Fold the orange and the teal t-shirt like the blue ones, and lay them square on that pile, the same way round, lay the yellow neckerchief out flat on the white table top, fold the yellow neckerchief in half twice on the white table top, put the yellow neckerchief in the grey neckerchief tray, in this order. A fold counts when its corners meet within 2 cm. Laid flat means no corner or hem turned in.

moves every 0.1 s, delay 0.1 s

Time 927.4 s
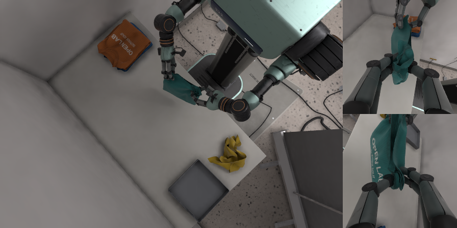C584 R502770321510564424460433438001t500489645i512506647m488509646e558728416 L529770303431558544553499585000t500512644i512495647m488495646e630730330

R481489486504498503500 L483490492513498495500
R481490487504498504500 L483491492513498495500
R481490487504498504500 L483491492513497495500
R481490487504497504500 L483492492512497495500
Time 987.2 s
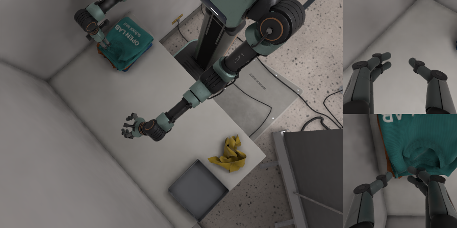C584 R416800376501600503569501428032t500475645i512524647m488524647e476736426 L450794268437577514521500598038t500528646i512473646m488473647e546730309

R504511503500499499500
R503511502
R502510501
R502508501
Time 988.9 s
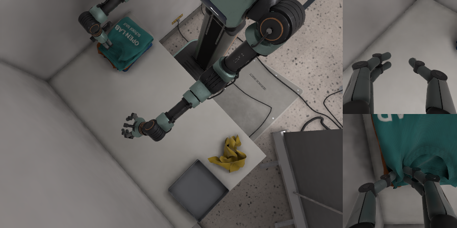C584 R417809377504600502570499429013t500484645i512514647m488514647e477736425 L450794268437577514521500598038t500528646i512473646m488473647e546730309

R501499501t500505500i500495500m500495500
Rt500505500i500495500m500495500
Rt500505500i500495500m500495500
Rt500505500i500494500m500494500
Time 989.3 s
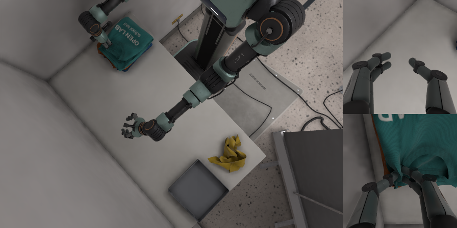C584 R417809378503600502570499429004t500489646i512510647m488509647e477736425 L450794268437577514521500598038t500528646i512473646m488473647e546730309

Rt500506499i500493499m500494499
Rt500502499i500492499m500493499
Rt500504498i500496498m500496498
Rt500515493i500488494m500488494
Rt500526486i500481489m500481489
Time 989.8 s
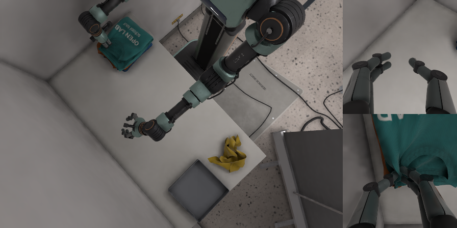C584 R417809378503600502570499429001t500489647i512507648m488506648e477736425 L450794268437577514521500598038t500528646i512473646m488473647e546730309

Rt500532480i500475486m500475486
hold
Rt500531481
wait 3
R501498501
R501496501
R500494501
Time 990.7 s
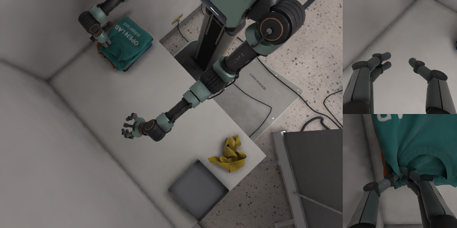C584 R417809378503600502570499429000t500490646i512506647m488506647e477736426 L450794268437577514521500598038t500528646i512473646m488473647e546730309

R499493500
R498493500
R498494499500501501500
R497495499500501502500
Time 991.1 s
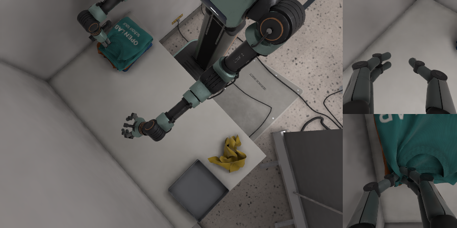C584 R417807378504600502570499429000t500491646i512506647m488506647e476736426 L450794268437577514521500598038t500528646i512473646m488473647e546730309

R496496499501502503500
R495497498501502503500
R495498498501501502500
R496498498501501502500
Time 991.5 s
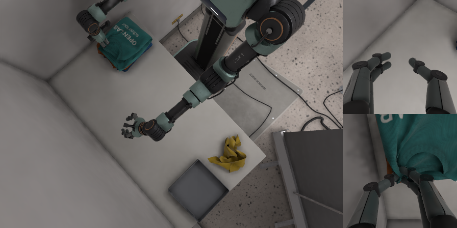C584 R415806377500600503569502427000t500491646i512506647m488505647e476736425 L450794268437577514521500598038t500528646i512473646m488473647e546730309

R497498499
hold
hold
R501499500
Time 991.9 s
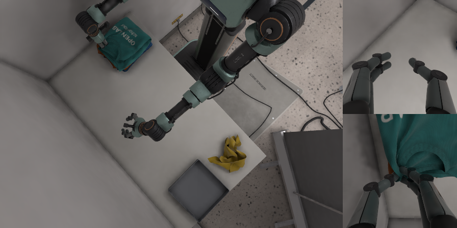C584 R413805376499600503568503427000t500491646i512506647m488505647e475736424 L450793268437577514521500598038t500528646i512473646m488473647e546730309

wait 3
R500499500
R499499499500500501500
R497499498501501502500
R496499497501501502500
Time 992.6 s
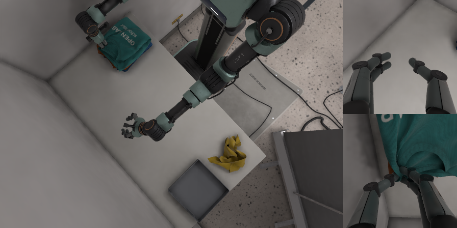C584 R412805376498600503568504427000t500491646i512506647m488505647e475736424 L450794268437577514521500598038t500528646i512473646m488473647e546730309

R495499497501501502500
R495500497501501502500
R496502498500501502500
R498503498
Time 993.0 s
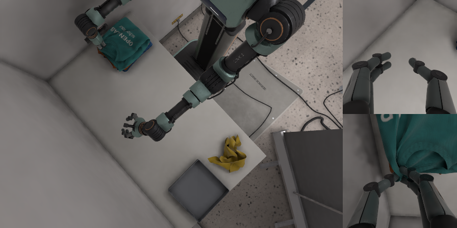C584 R410806375495600505566507425000t500491646i512506647m488505647e475736421 L450794268437577514521500598038t500528646i512473646m488473647e546730309

R499505499
R500505499
R500504500
R500502500
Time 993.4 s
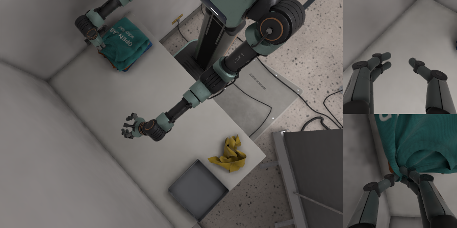C584 R409808374495600505566507425000t500491646i512506647m488505647e474736420 L450793268437577514521500598038t500528646i512473646m488473647e546730309

hold
R501500500
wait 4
R501500500t500530482i500476487m500477487
Rt500520488i500485491m500486492
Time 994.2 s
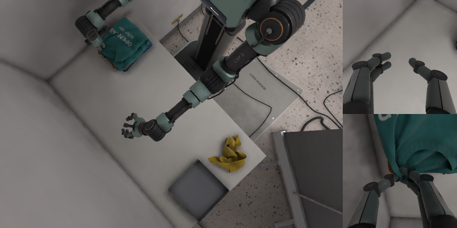C584 R409809374495600505566507425000t500491646i512506647m488505647e474736420 L450794268437577514521500598038t500528646i512473646m488473647e546730309

R502501500t500501496i500503497m500504497
Rt500487500i500515500m500516500
R502500500t500484500i500518500m500518500
Rt500483501i500517501m500517501
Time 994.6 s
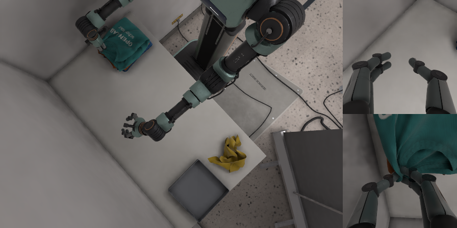C584 R409809374495600505566507425003t500489644i512509645m488509645e474736419 L450794268437577514521500598038t500528646i512473646m488473647e546730309

R502499500t500493500i500508500m500508500
R502499500t500499500i500502500m500502500
Rt500501500
R501499500t500507498i500494499m500494499
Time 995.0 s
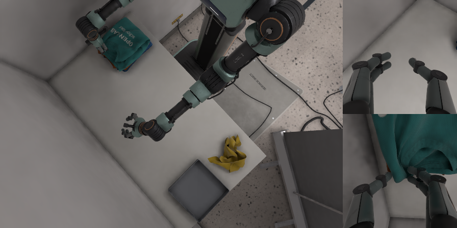C584 R410810374495600505566507425033t500474645i512524646m488524646e474736419 L450794268437577514521500598038t500528646i512473646m488473647e546730309

Rt500514496i500489497m500489497
Rt500515495i500488497m500488497
R501497500t500509497i500492498m500492498
R501496500t500502500i500497500m500497500
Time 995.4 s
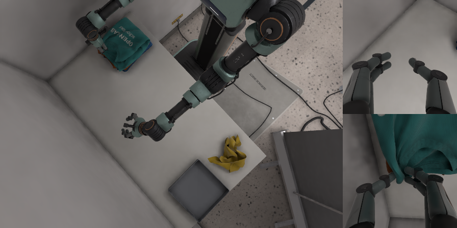C584 R410810374495600505566507425013t500486642i512515644m488516644e474736419 L450794268437577514521500598038t500528646i512473646m488473647e546730309

R501494501t500497502i500500501m500501501
R501492501t500496503i500502502m500502502
R501490501t500496503m500502502
R501489500i500502501
